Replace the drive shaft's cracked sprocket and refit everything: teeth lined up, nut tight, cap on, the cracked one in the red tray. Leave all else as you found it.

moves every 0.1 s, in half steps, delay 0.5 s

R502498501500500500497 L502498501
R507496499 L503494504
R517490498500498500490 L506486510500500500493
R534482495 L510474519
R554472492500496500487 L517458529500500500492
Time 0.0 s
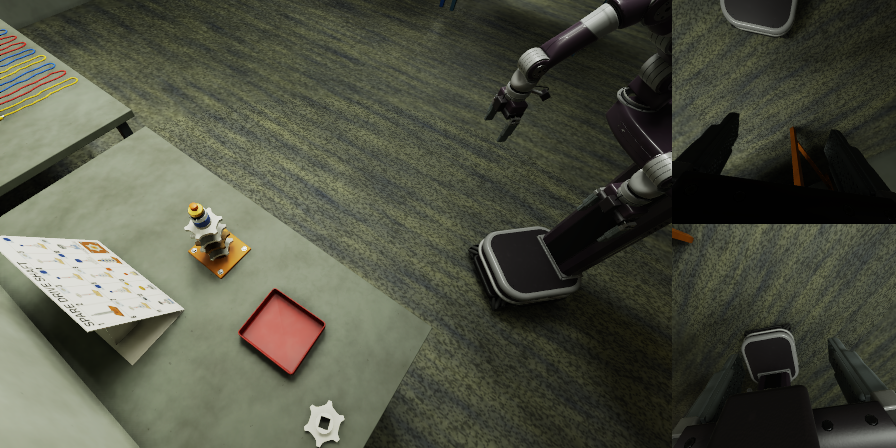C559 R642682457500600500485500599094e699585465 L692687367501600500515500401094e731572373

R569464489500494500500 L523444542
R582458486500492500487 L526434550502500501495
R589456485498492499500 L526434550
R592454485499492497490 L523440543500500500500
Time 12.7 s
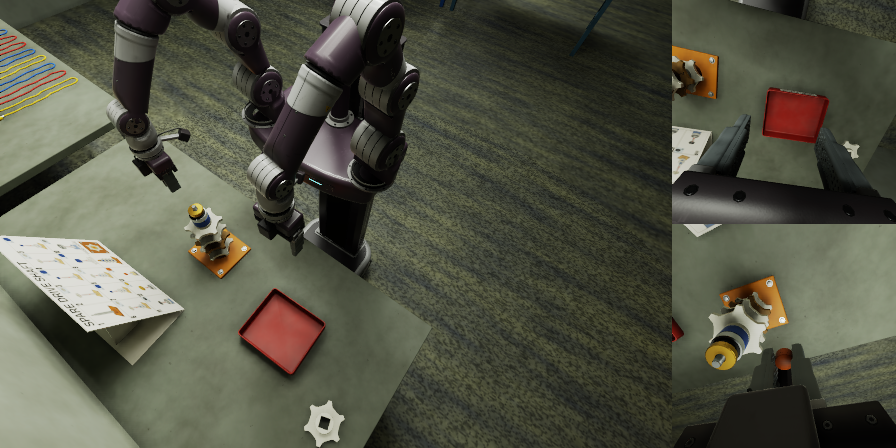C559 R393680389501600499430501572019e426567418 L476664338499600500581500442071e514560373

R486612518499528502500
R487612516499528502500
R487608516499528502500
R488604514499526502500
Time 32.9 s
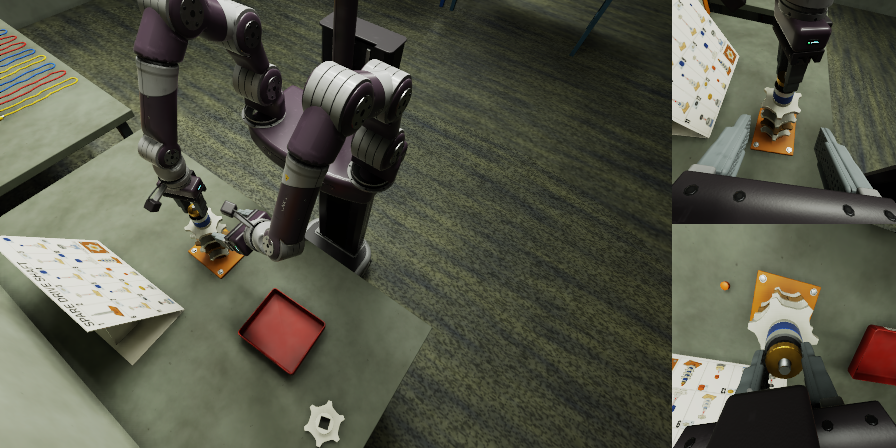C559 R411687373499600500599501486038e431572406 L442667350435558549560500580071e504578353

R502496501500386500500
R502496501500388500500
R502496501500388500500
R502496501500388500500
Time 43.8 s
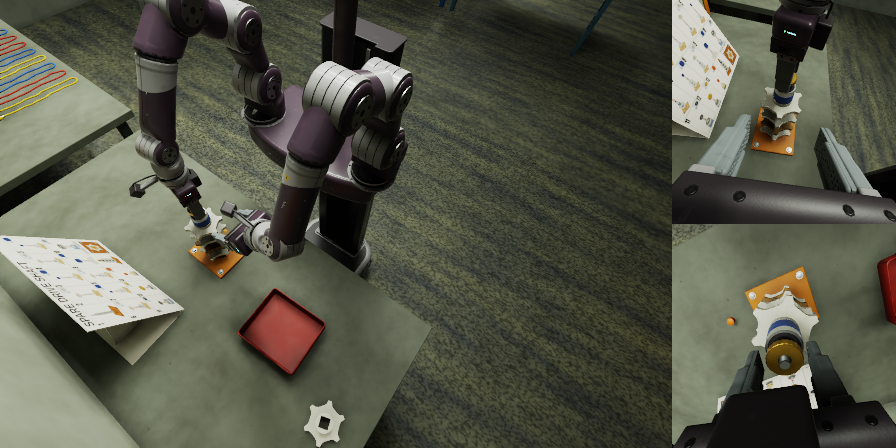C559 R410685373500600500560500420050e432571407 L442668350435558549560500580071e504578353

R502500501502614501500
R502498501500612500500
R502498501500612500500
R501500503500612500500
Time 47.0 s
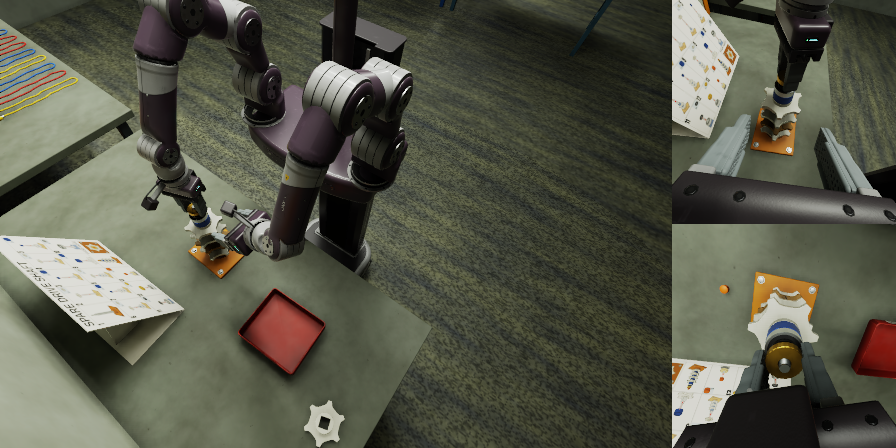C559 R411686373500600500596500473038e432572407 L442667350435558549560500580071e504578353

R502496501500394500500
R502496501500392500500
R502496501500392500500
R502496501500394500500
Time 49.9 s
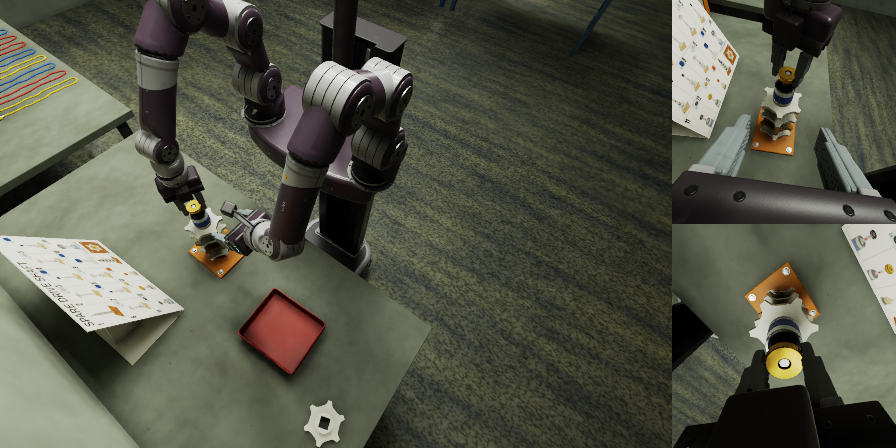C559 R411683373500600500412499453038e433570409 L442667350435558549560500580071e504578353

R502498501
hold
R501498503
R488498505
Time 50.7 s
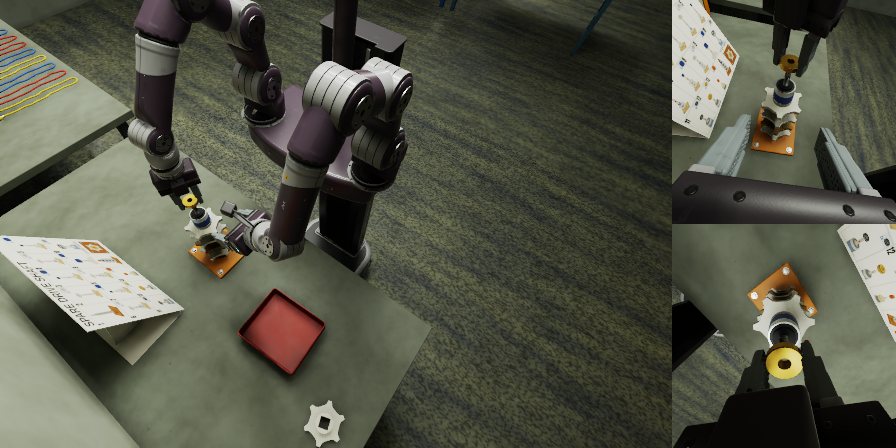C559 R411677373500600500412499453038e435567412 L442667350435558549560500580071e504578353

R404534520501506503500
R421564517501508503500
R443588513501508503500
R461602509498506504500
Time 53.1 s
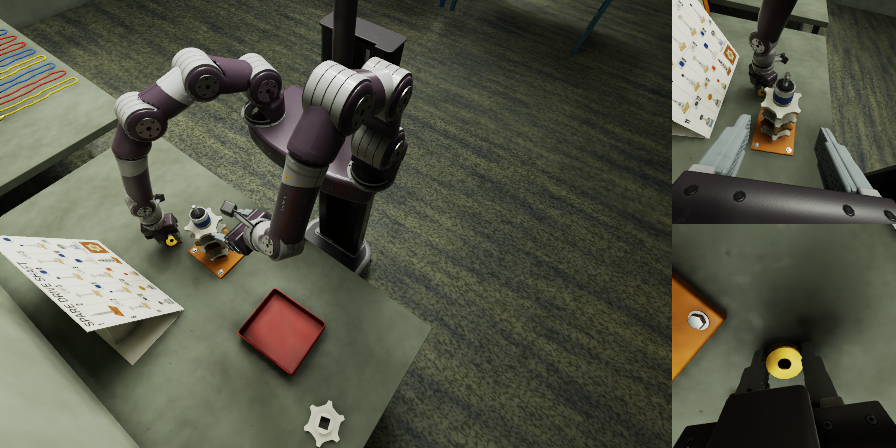C559 R369748380500600499405500468038e394628399 L442667350435558549560500580071e504578353

R504468502500502500500
R506444501500506500500
R510420498500510500500
R520402497500518500500
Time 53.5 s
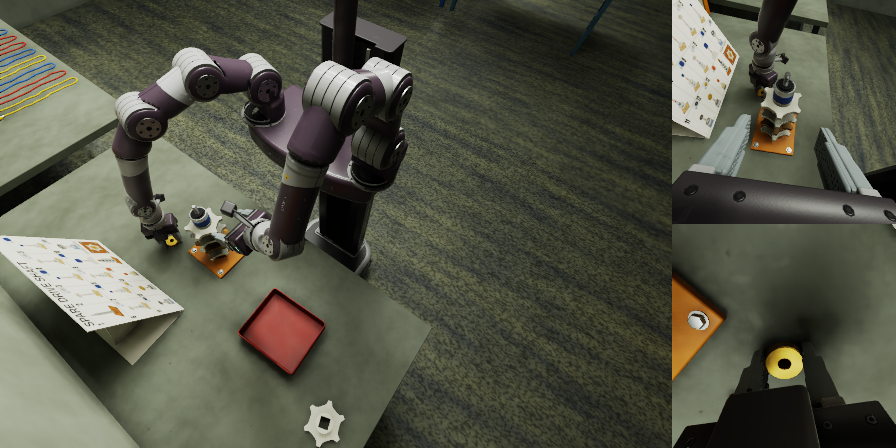C559 R369748380500600499405499468053e394628399 L442667350435558549560500580071e504578353

R527392496503526499500
R530388495503530499500
R530388495501530498500
R531388496501530498500
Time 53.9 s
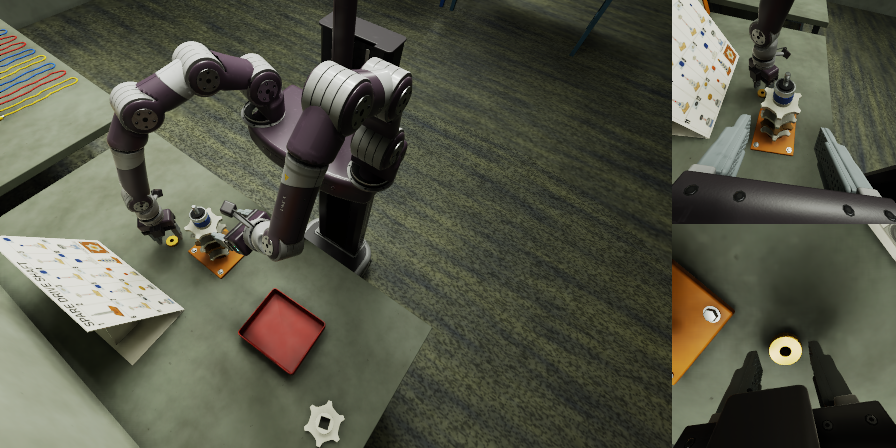C559 R370740380499600499404499471054e395622399 L442667350435558549560500580071e504578353

R531388496501530498500
R530388495501530498500
R531388496501532498500
R537390494501532498500
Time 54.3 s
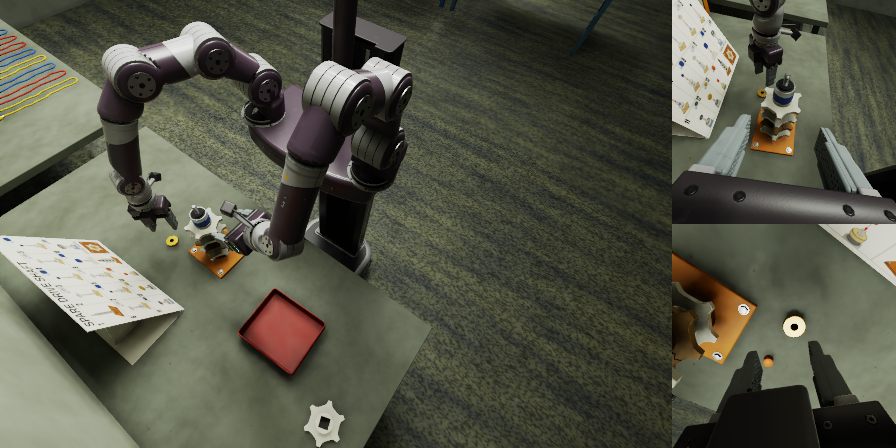C559 R375718379499600500401499489054e401603401 L442667350435558549560500580071e504578353

R547398493501532498500
R569420489501534498500
R592446485501536498500
R601474483501534498500
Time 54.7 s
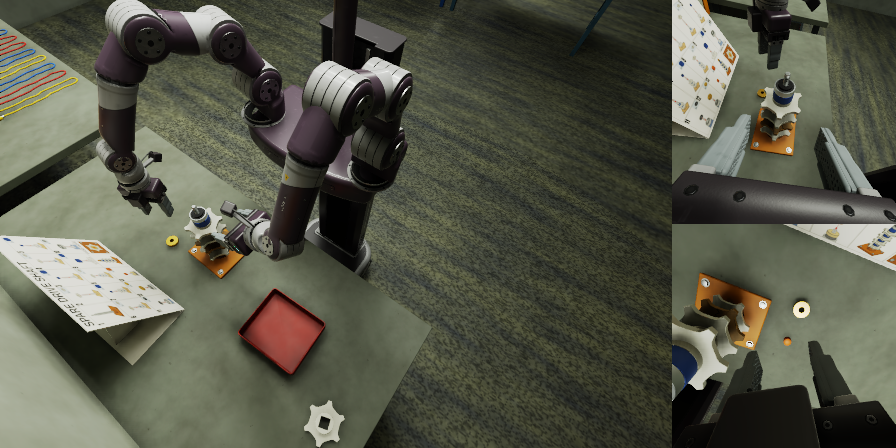C559 R381695378499600500401499511054e412584406 L442667350435558549560500580071e504578353

R597496483499528497500
R572522488499520497500
R544540494501512498500
R521552499
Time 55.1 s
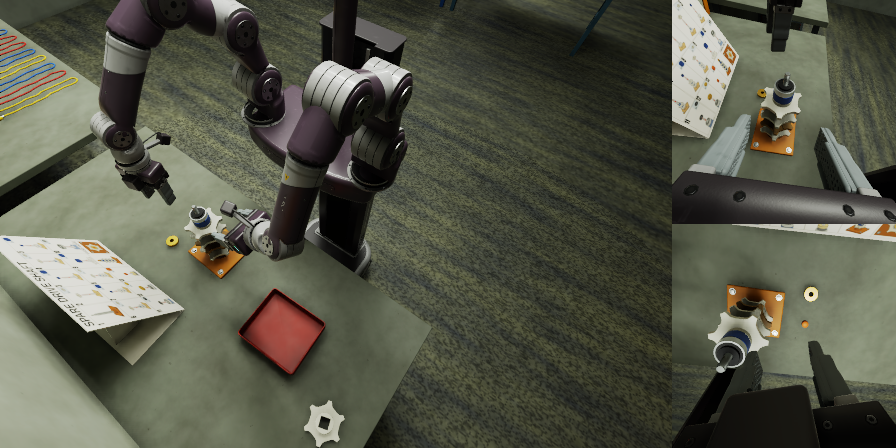C559 R392676376498600500406499535054e425571412 L442667350435558549560500580071e504578353

R508552502
R502540501
R502526501
R501514503
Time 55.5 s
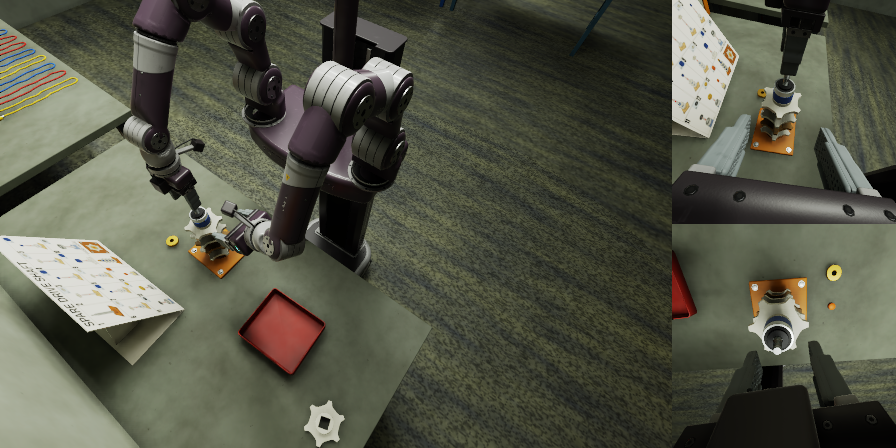C559 R408676373498600500414499550054e434568413 L442667350435558549560500580071e504578353

R503508504
R501504503
R502502501
hold
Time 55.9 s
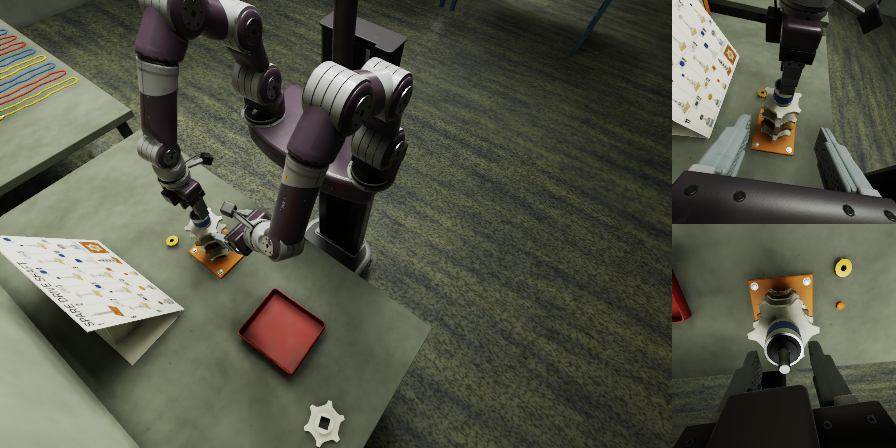C559 R411686373499600501415499552054e432572407 L442667350435558549560500580071e504578353

R502500501
R501500503500500500460
R501498503500500500460
R501498503500500500460
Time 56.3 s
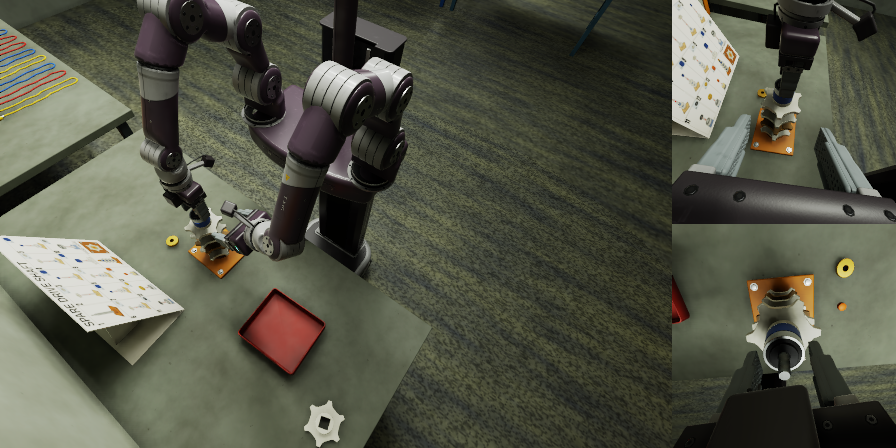C559 R411689373499600500415499552054e431574406 L442667350435558549560500580071e504578353

R502498501500500500469
R502498501
R502488501
R502476501
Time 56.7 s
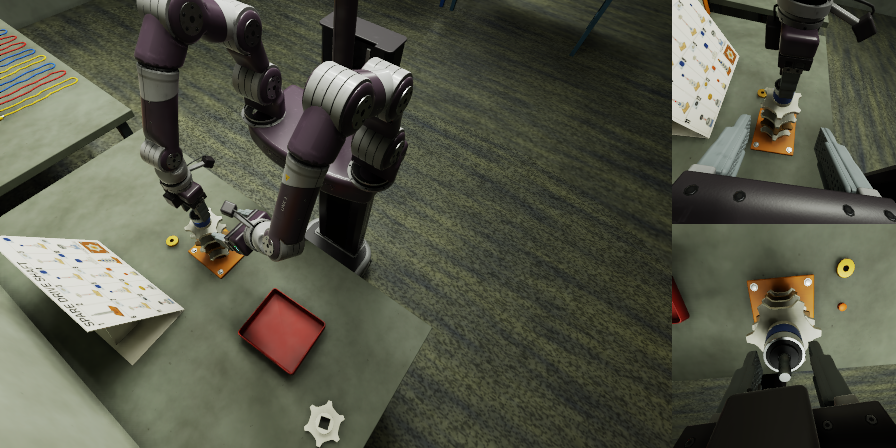C559 R411689373499600500415499552040e431574405 L442667350435558549560500580071e504578353

R501460503
R501448503
R502452501
R502466501
R500482500
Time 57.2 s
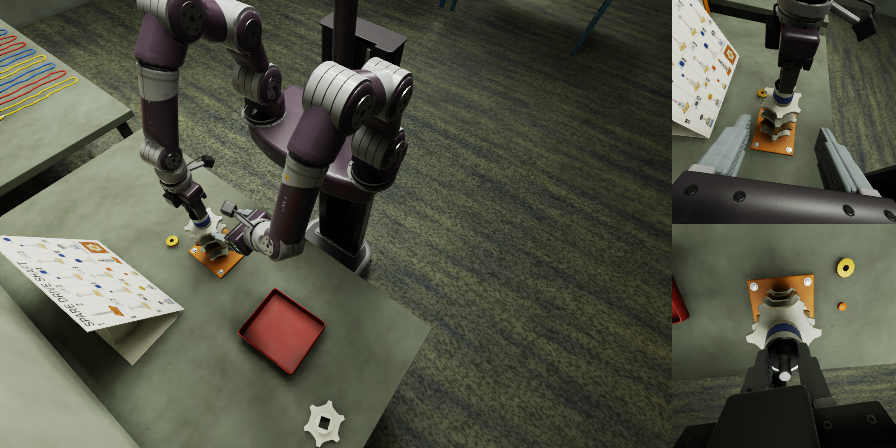C559 R411689373499600500415499552031e431574406 L442667350435558549560500580071e504578353

hold
R502498501
hold
R499498502
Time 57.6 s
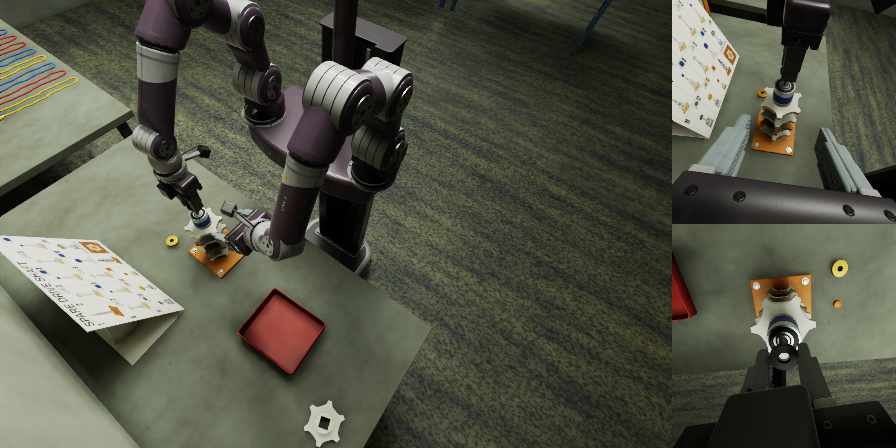C559 R411679373499600500415499552031e434569411 L442667350435558549560500580071e504578353

R489498499
R474498493
R448500487
R428508483
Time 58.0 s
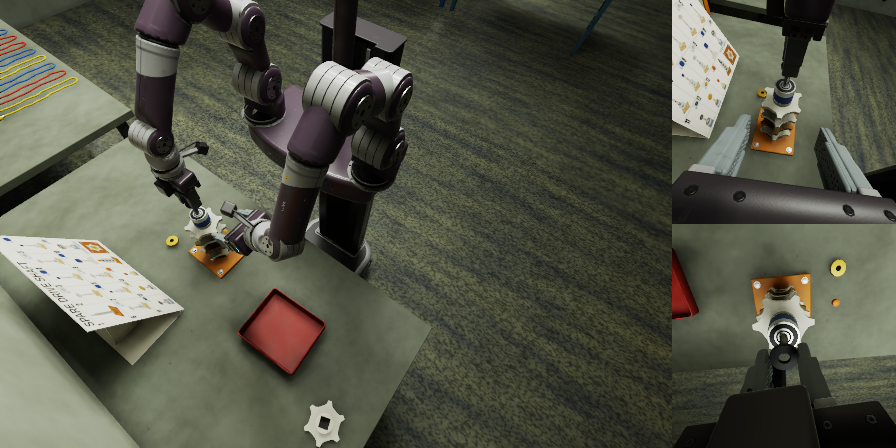C559 R411677373499600500415499552031e435568412 L442667350435558549560500580071e504578353

R422534482
R426562482
R438584486
R452596488497500501500
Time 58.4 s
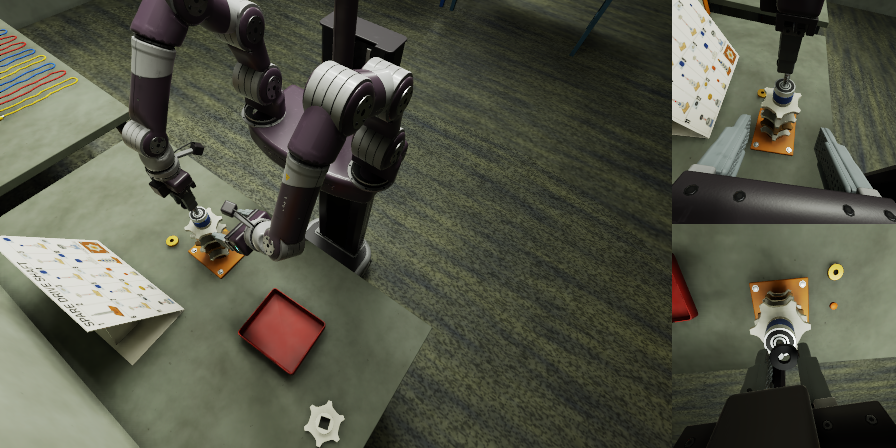C559 R407677372500600501415499552031e433569411 L442667350435558549560500580071e504578353

R460600490
R463602492
R462602491
R462602491498502504500
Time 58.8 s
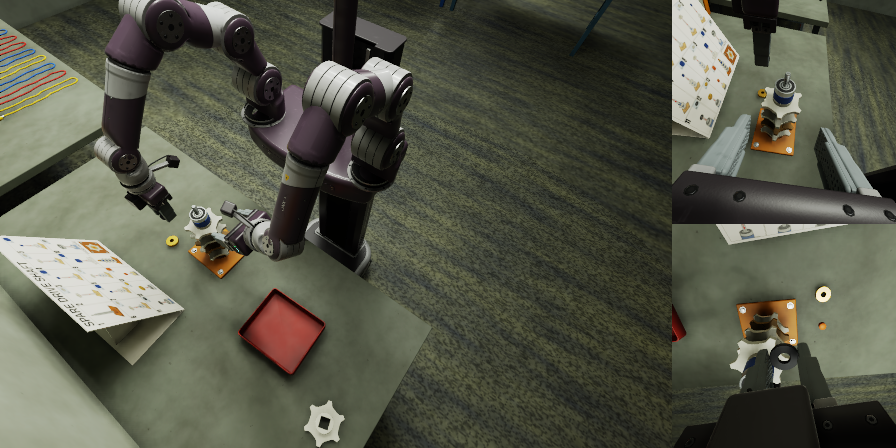C559 R391686367500600501415500552031e423577404 L442667350435558549560500580071e504578353

R462600491
R463600492
R466596491
R470590493
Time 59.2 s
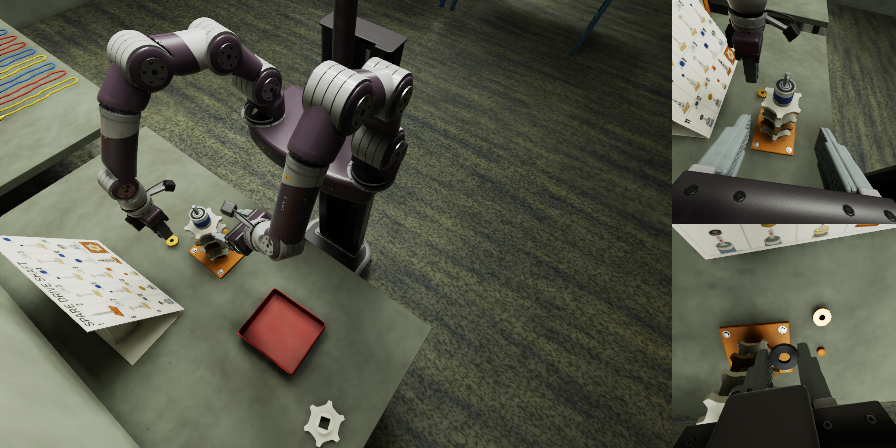C559 R382708365501600501415501552031e411593396 L442667350435558549560500580071e504578353

R479576493
R490564497
R498546499
R502530501
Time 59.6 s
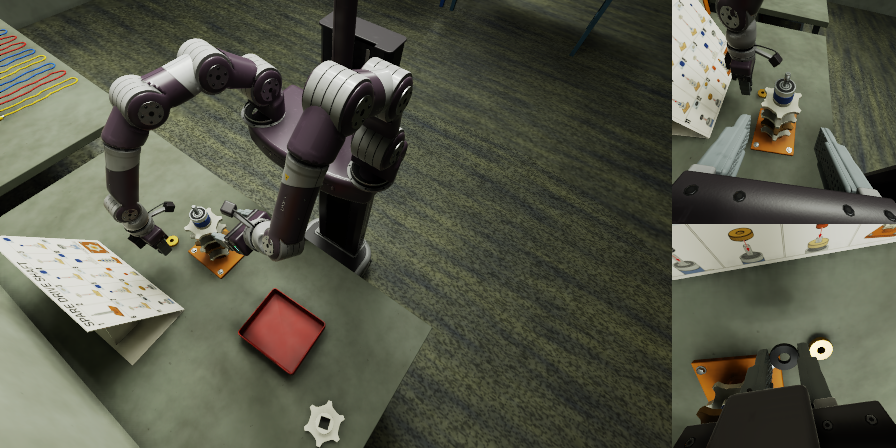C559 R374727363500600500415500553031e403613392 L442667350435558549560500580071e504578353

R502516501
R502508501
R502504501
R502504501
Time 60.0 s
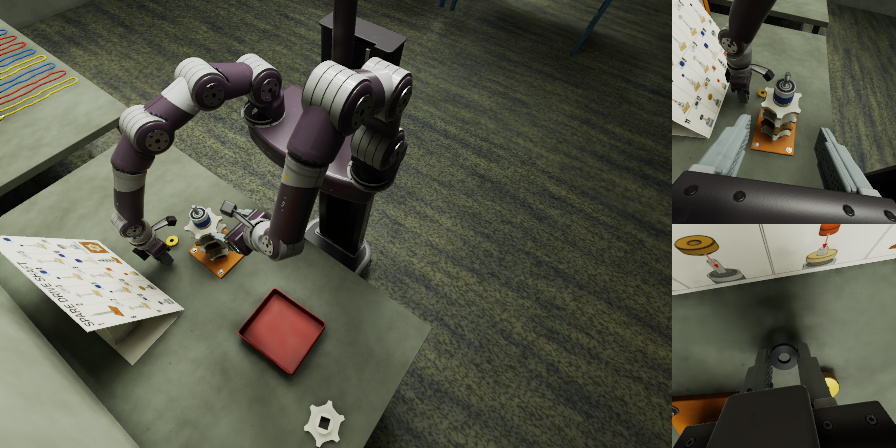C559 R369744362500600500415500553031e399630390 L442667350435558549560500580071e504578353

R502502501
hold
hold
R502500501501500498516
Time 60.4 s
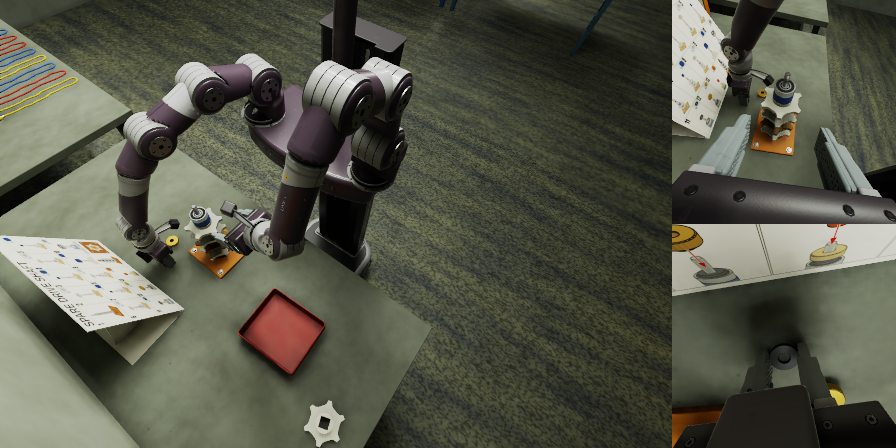C559 R369748362499600500415500553031e399635390 L442667350435558549560500580071e504578353

R502496501500500500524
R502484501
R504468502500500500513
R509442500
R516420499
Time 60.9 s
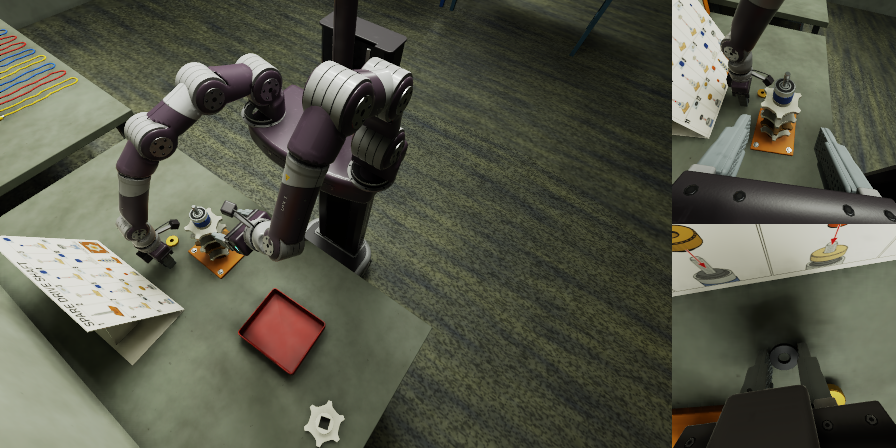C559 R369749362499600500415500553031e399635390 L442667350435558549560500580071e504578353

R529404497
R539396494
R545394492
R547392493
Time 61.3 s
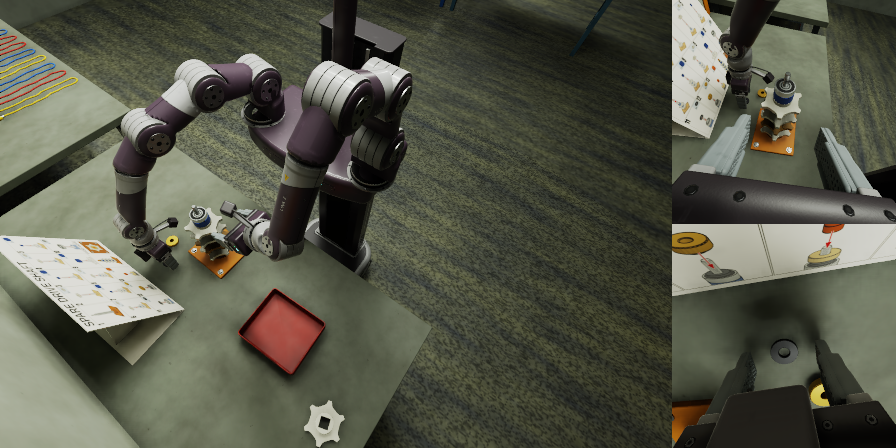C559 R369745362500600500415500553068e399632390 L442667350435558549560500580071e504578353

R547394493
R547392493
R548392494
R550394499
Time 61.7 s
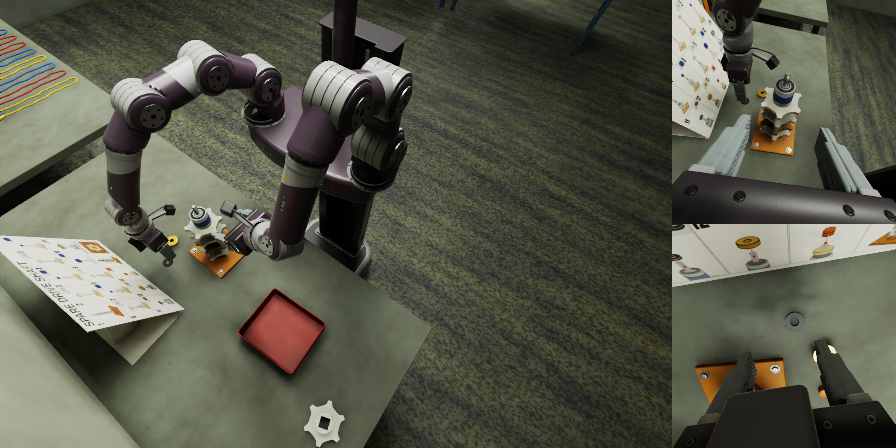C559 R375724361499600499415499553068e404614391 L442667350435558549560500580071e504578353

R556402509
R565410523501498498500
R573424542
R577442556
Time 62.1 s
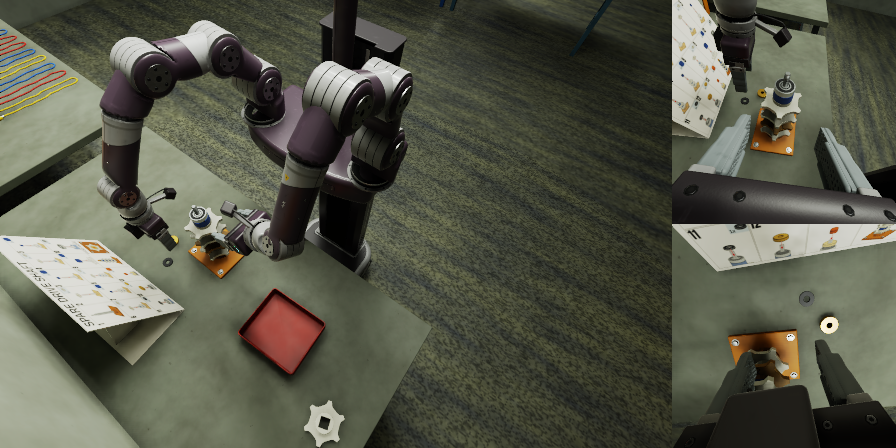C559 R385702359499600500415499553068e413594394 L442667350435558549560500580071e504578353

R570468557
R556494547
R534524529
R514546512
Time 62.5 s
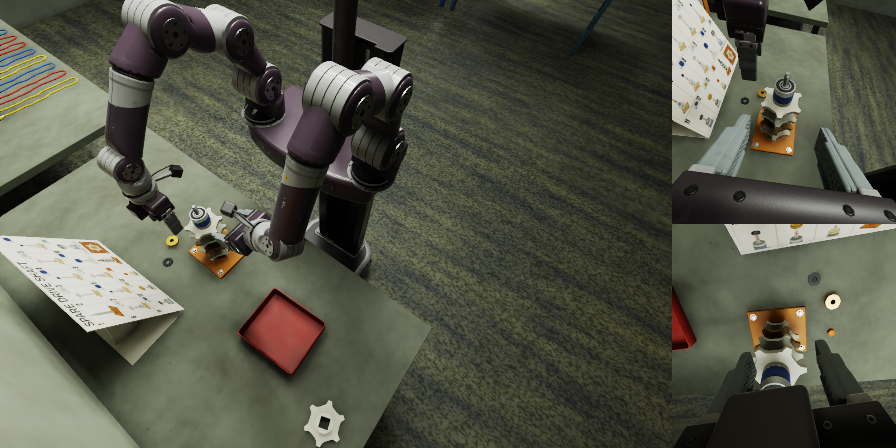C559 R397683362499600499415499552068e424578401 L442667350435558549560500580071e504578353

R504556505
R502550501
R504536502
R503522504
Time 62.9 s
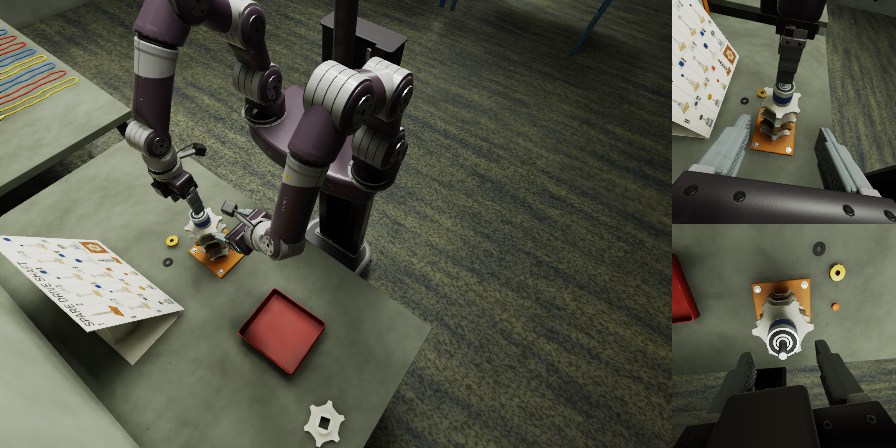C559 R410678372499600499415500552068e434569411 L442667350435558549560500580071e504578353

R501514503
R502508501
R500504500
hold
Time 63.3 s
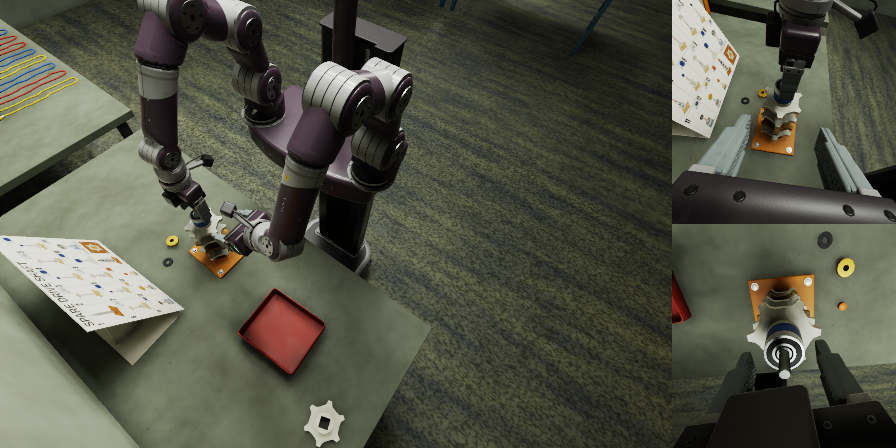C559 R411689373500600500415500552068e431574406 L442668350435558549560500580071e504578353

R501500503
R503498504500500500460
R502498501500500500460
R502498501500500500460
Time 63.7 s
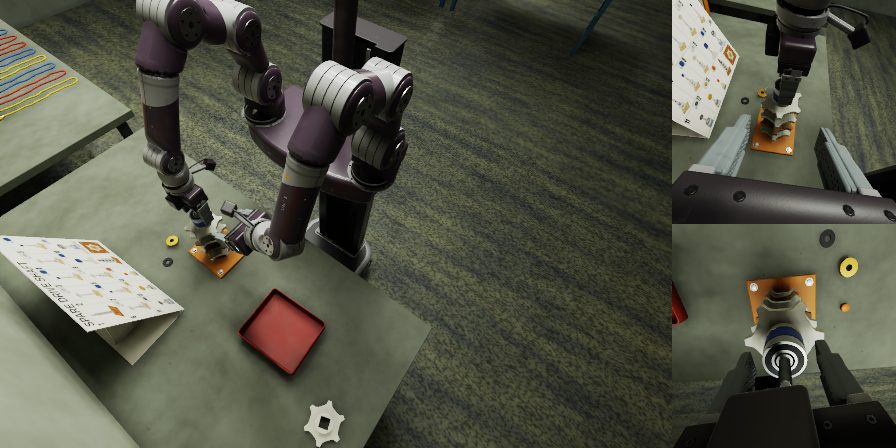C559 R411692373500600500415500552068e430576404 L442667350435558549560500580071e504578353

R502498501500500500490
R502496501500500500490
R502490501500500500490
R502480501
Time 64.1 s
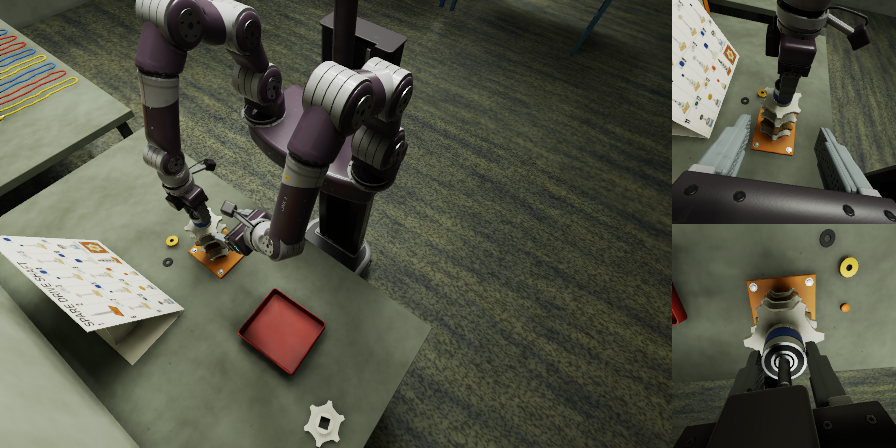C559 R411692373500600500415500552046e430576404 L442667350435558549560500580071e504578353

R502468501
R502458501
R502448501
R501444503
R501454503
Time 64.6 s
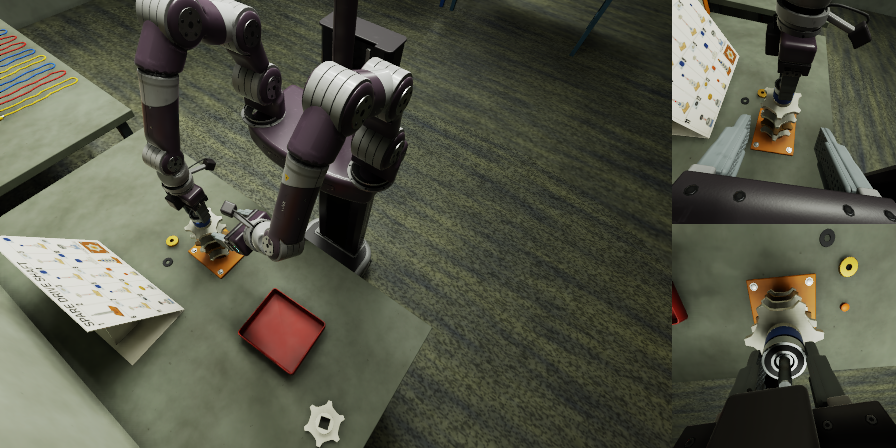C559 R411691373500600500415500552046e430576404 L442667350435558549560500580071e504578353

R500470500
R502486501
hold
hold
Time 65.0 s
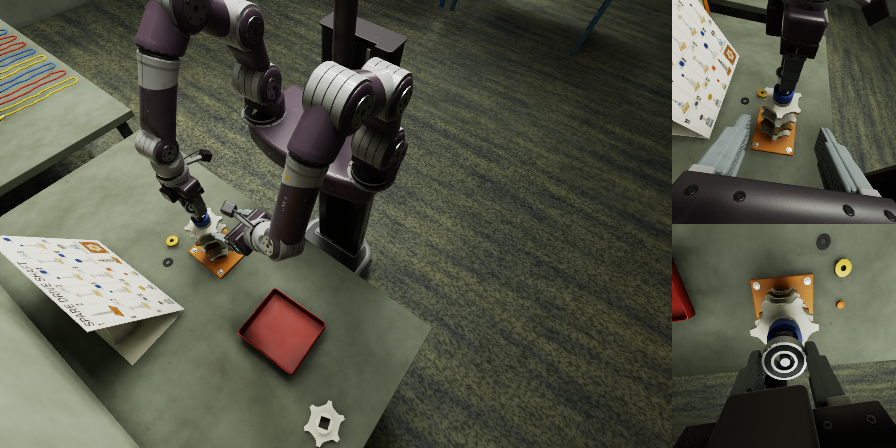C559 R411682373500600500415500552046e433571409 L442667350435558549560500580071e504578353

hold
R494496512
R483498527
R470502550
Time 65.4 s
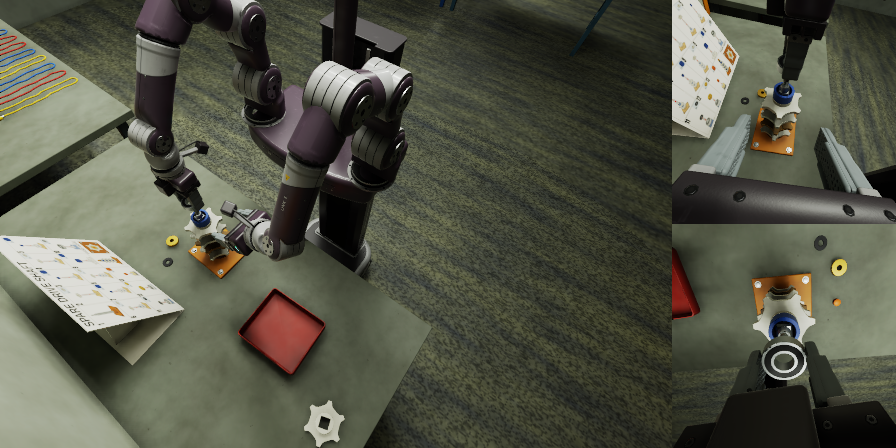C559 R411677373500600500415500552046e435568412 L442667350435558549560500580071e504578353

R459508571
R455532578
R457560574
R462582564
R469594556
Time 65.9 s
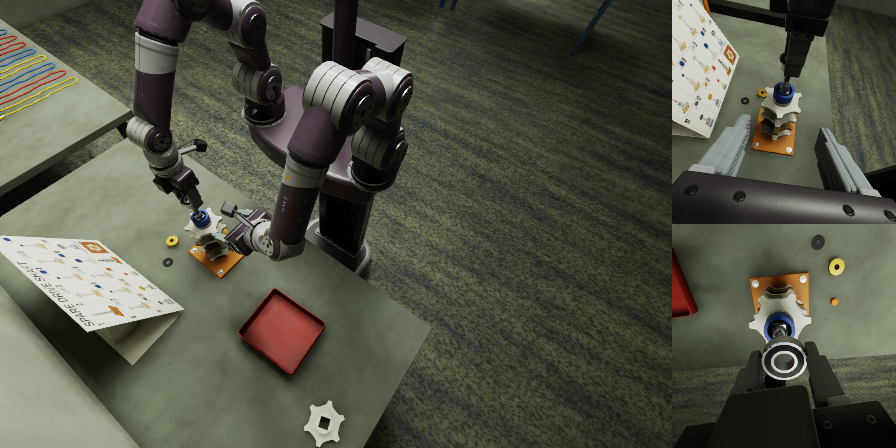C559 R409677375500600500415500552046e434568414 L442667350435558549560500580071e504578353

R471598551
R471598551
R471596551499502502500
R473598551
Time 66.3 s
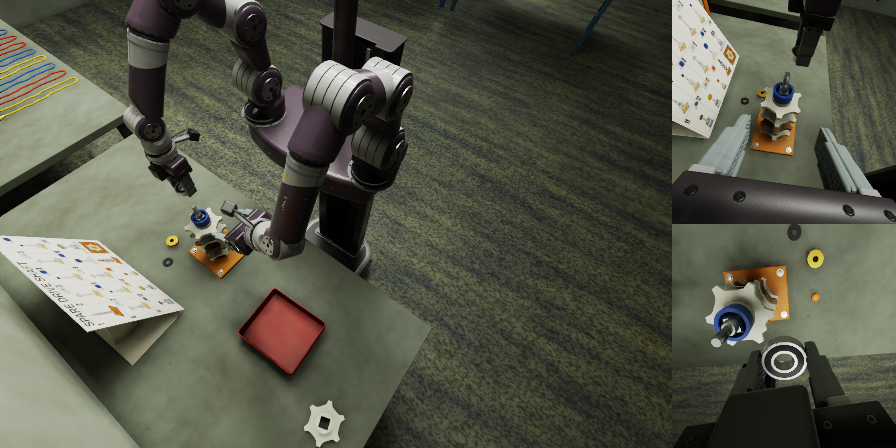C559 R400684390501600500415501552046e428570417 L442667350435558549560500580071e504578353

R474598550
R472598549
R475596548
R480592543
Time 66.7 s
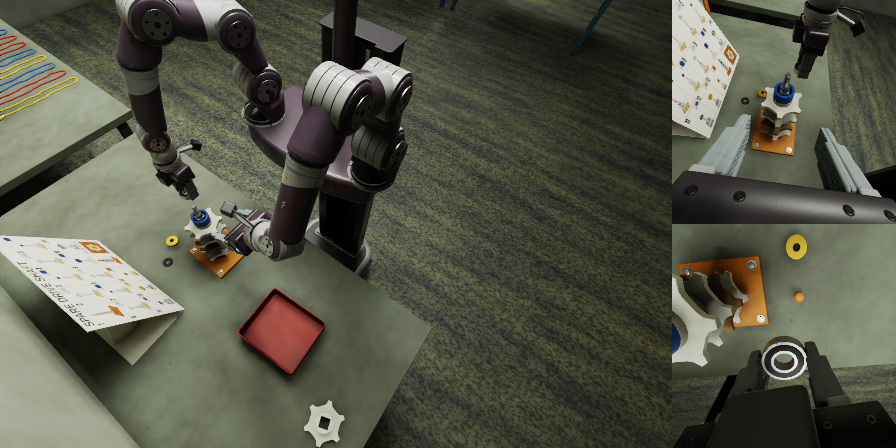C559 R393705400501600500415501552046e413582415 L442667350435558549560500580071e504578353

R486580531
R493566519e488568514 Le496500498
R498548508e498550508 Le496500495
R504532502e501536503 Le496500495
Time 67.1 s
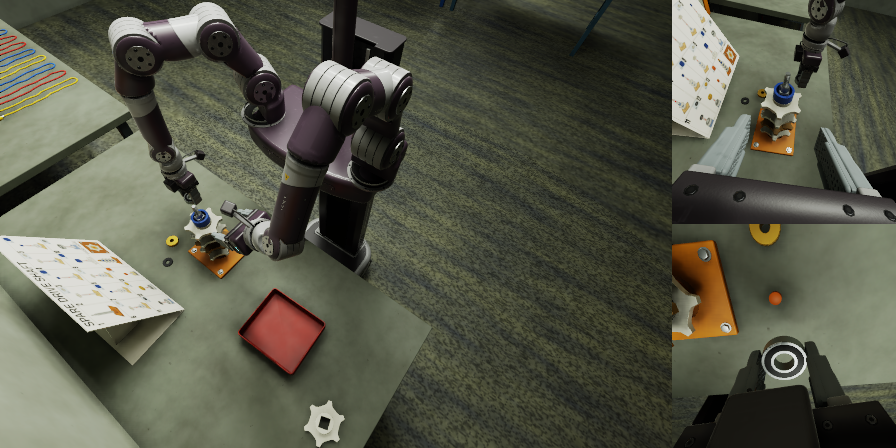C559 R387726410501600500415501553046e399600417 L442667350435558549560500580071e504578353

R503518499e496520498
R503510499e498514499
R502504501e500508500 Le500502500
R504502502e502506501 Le498500499
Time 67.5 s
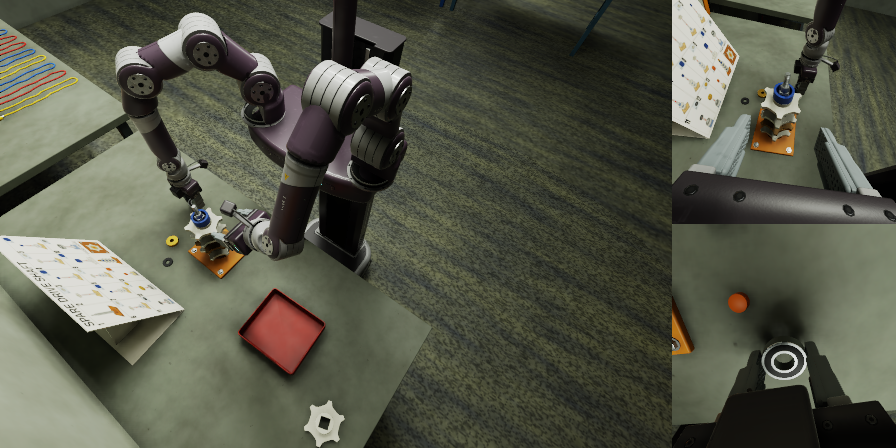C559 R383743417501600500415501553046e393617421 L442667350435558549560500580071e504578353

Re498504499
hold
hold
hold
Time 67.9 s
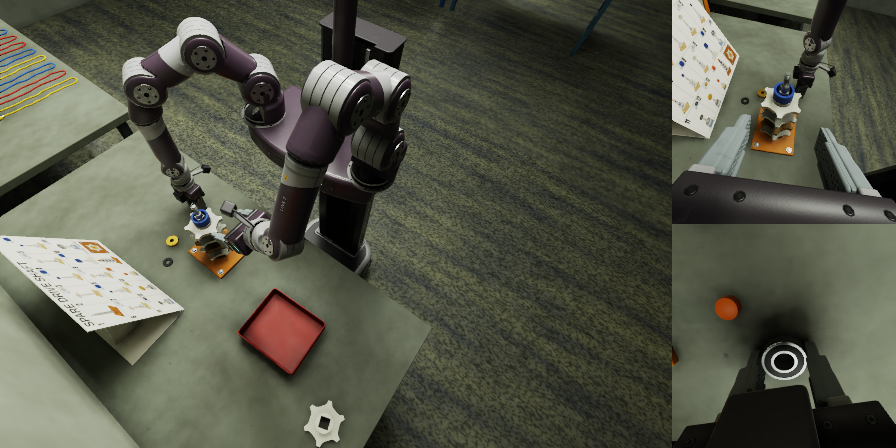C559 R383748417500600500415500553046e392622421 L442667350435558549560500580071e504577353

R502500501500500500516
R502498501500500500520
R502486501
R503470499500500500506
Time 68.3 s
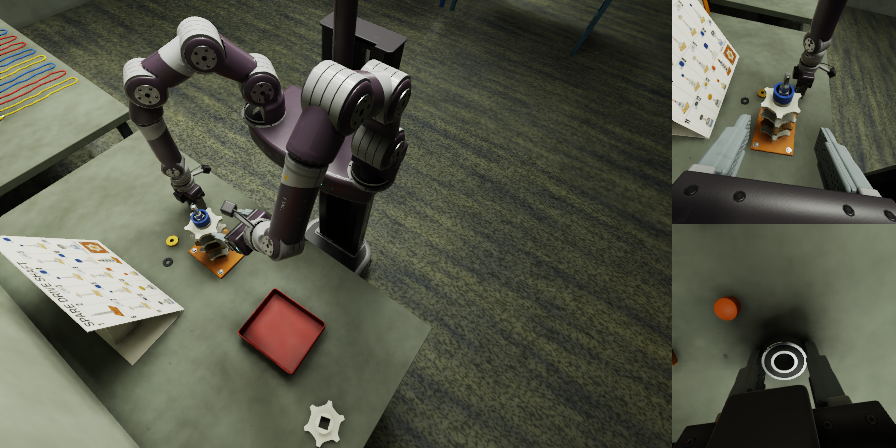C559 R383749417500600500415500553046e392623421 L442667350435558549560500580071e504577352

R509446496
R515424492e513428493 Le502500501
R525408482e523412487 Le502502501
R536402474
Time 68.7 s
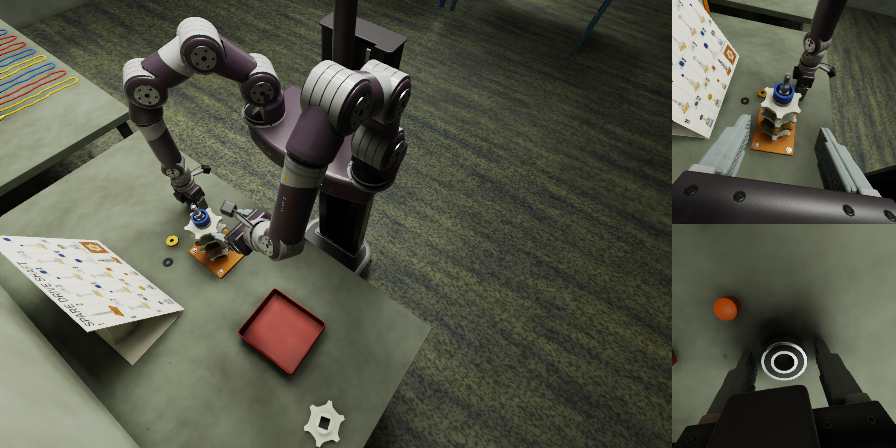C559 R383749417500600500415500553066e392623421 L442667350435558549560500580071e504577352

R543402470
R543400470
R541398469
R541398469
